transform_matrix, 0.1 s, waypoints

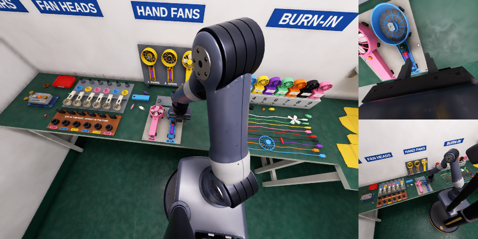R 365 199 81, 0 1 -100, 0 -100 -1, 37. Base. Camera 6 162 743, 49 6 -87, 11 -99 0
matrix: 1.000 -0.002 -0.005 0.365 -0.002 -1.000 0.006 0.199 -0.005 -0.006 -1.000 0.081; gripper: 0.037
base: 0.000 0.000 0.000

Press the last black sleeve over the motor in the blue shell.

matrix: 1.000 -0.004 0.001 0.389 -0.004 -1.000 0.001 0.146 0.001 -0.001 -1.000 0.083
base: 0.001 0.000 0.001
